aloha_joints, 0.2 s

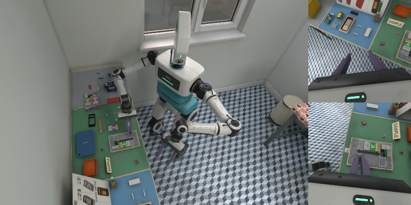R joints 61 30 -69 101 -115 68 4, 511 -3 871, 26 46 -85, 87 -49 1, 9. L joints 94 70 -88 115 -109 75 51, 527 336 982, 50 3 -87, 7 -100 0, 70. Torso joints 349. Base. Camera 950 604 2122, -47 -42 -77, -71 71 5
[1.644, 1.223, -1.544, 2.010, -1.910, 1.309, 0.897, 0.55, 1.071, 0.529, -1.201, 1.763, -2.015, 1.182, 0.063, 0.07, 0.349, 0.000, 0.000, 0.000]

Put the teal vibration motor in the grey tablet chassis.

[1.644, 1.223, -1.544, 2.010, -1.910, 1.309, 0.897, 0.55, 1.066, 0.515, -1.207, 1.744, -2.024, 1.172, 0.059, 0.05, 0.349, 0.000, 0.000, 0.000]
